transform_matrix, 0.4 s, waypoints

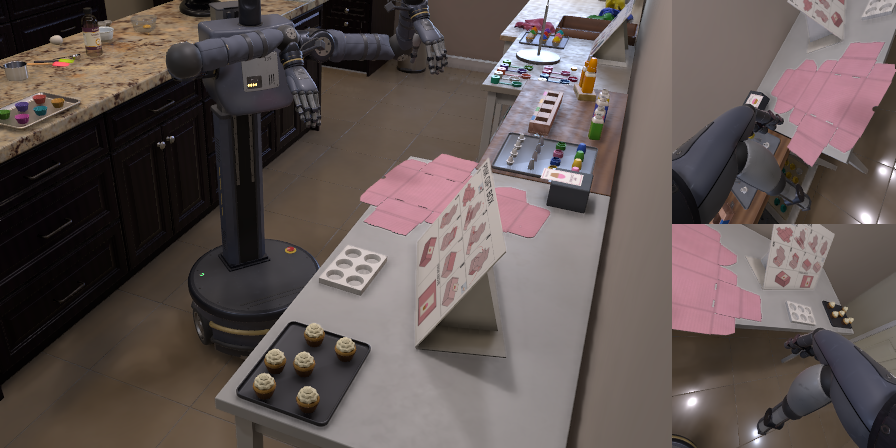R 441 3 231, 0 0 -100, 100 0 0, 96, tips 15 -12 123, 21 106 124, 4 106 125, -13 107 122, -28 104 102. L 385 442 303, 0 0 -100, -100 0 0, 96, tips 15 12 123, 21 -106 124, 4 -106 125, -13 -107 122, -28 -104 102. Base. Camera 2061 -826 964, -74 43 -52, 49 87 3
right matrix: 0.000 1.000 -0.001 0.441 1.000 0.000 0.001 0.003 0.001 -0.001 -1.000 0.231; gripper: 0.096; thumb: 0.015 -0.012 0.123; index: 0.021 0.106 0.124; middle: 0.004 0.106 0.125; ring: -0.013 0.107 0.122; little: -0.028 0.104 0.102
left matrix: 0.000 -1.000 -0.001 0.385 -1.000 0.000 0.001 0.442 -0.001 0.001 -1.000 0.303; gripper: 0.096; thumb: 0.015 0.012 0.123; index: 0.021 -0.106 0.124; middle: 0.004 -0.106 0.125; ring: -0.013 -0.107 0.122; little: -0.028 -0.104 0.102
base: 0.000 0.000 0.000

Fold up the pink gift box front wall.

right matrix: 0.000 1.000 -0.001 0.441 1.000 0.000 0.000 0.004 0.000 -0.001 -1.000 0.232
left matrix: 0.000 -1.000 0.000 0.384 -1.000 0.000 -0.001 0.444 0.001 0.000 -1.000 0.303
base: 0.080 0.009 0.243
